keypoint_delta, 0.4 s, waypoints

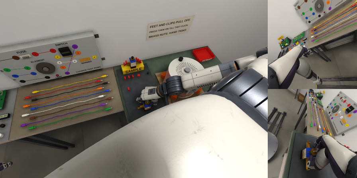R 73 673 291, 0 100 0, -99 0 17, 17, tips 17 24 106, 17 70 108, 6 44 74, -10 40 66, -22 39 60. L -465 591 -56, 0 100 0, 56 0 -83, 96, tips 15 12 123, 21 -106 124, 4 -106 125, -13 -107 122, -28 -104 102. Base. Head -34 60. Camera 1523, 0 87 50, 100 0 0

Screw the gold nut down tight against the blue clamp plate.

R499500502502500520497500480t500500500i500500500m500500499r500500500l500500500 L500500500 B500500500 E499499
